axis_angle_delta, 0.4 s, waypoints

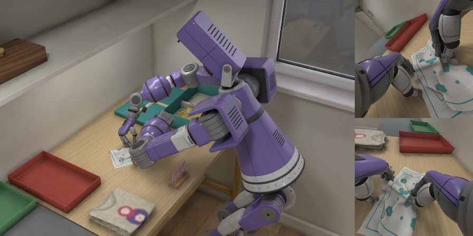R 548 33 28, -40 4 -92, 52 84 -19, 0, tips 16 39 124, 22 51 126, 4 48 126, -13 47 122. L 462 84 18, 3 2 -100, -54 -84 -3, 56, tips 15 -11 124, 21 -82 125, 4 -82 125, -13 -83 121. Base. Camera -427 1374 1281, 40 -73 -55, -88 -48 0

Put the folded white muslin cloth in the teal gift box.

right position: 0.0 0.0 0.0; thumb: 0.3 3.3 -1.6; index: -0.3 -2.0 -1.0; middle: 0.2 -1.1 -0.6
left position: 0.2 -0.2 -0.5; rotation: 0.25 0.28 0.93 1.1; gripper: 5.6; thumb: 0.0 0.0 0.0; index: 0.0 0.0 0.0; middle: 0.0 0.0 0.0; ring: 0.0 0.0 0.0
base: 0.0 0.0 0.0
